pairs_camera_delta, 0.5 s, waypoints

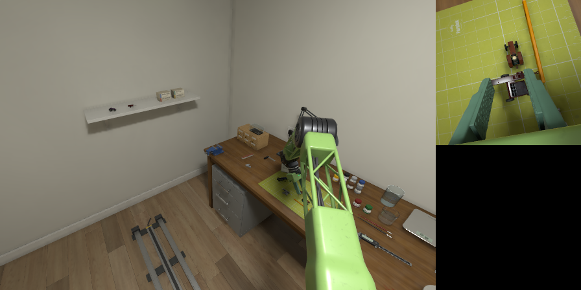R 521 292 1158, 34 94 4, -81 31 -50, 43. Base. Camera 906, 0 -85 -53

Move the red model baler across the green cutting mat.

position x=+7 y=-32 z=+66 rotation rx=+0.1 ry=+0.0 rz=+0.0 grip=-10
